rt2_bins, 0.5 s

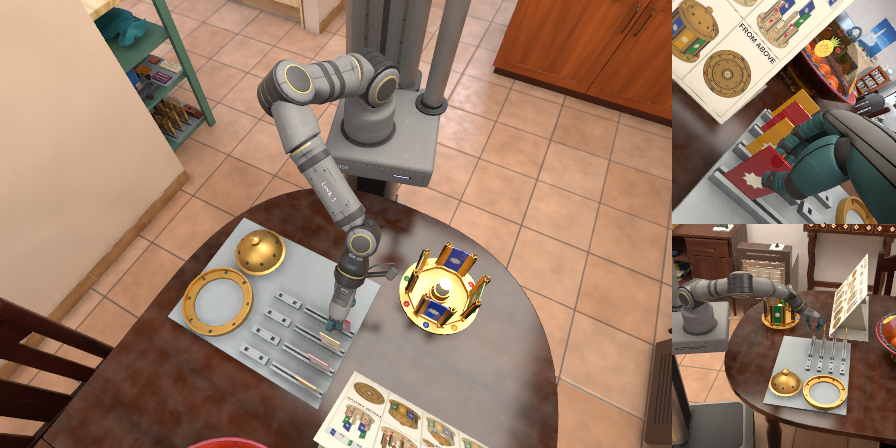R 566 37 106, 7 -2 -100, 96 -27 7, 13, tips 13 27 105, 18 52 105, 3 53 105. Base. Camera 776 93 918, -48 -13 -87, -22 97 -2

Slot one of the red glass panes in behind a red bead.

0 128 128 128 128 128 128 255 128 136 129 128 122 128 128 121 128 128 128 128
